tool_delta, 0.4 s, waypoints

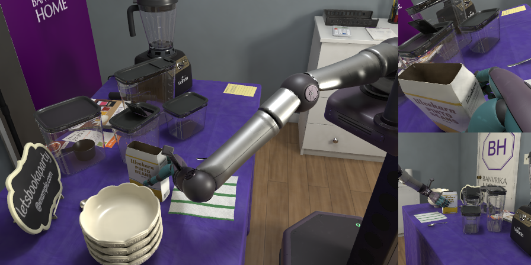R -141 655 761, -78 56 28, 34 -1 94, 76, tips 15 2 125, 21 92 125, 4 93 125, -12 93 122, -27 94 108. Camera 745, -1 56 83, 100 2 0

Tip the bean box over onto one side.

R501500500500500500492t500504500i500495500m500495500r500496500l500496502
